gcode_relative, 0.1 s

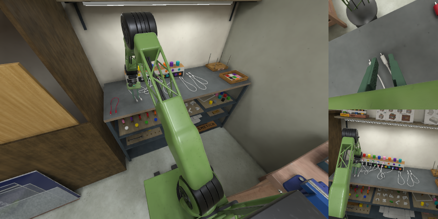R 805 160 34, -46 5 -88, 11 99 0, 28. Base. Camera 17 169 648, 67 -23 -71, -32 -95 0

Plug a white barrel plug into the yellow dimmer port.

G91 G1 X0.8 Y-0.1 Z-8.0
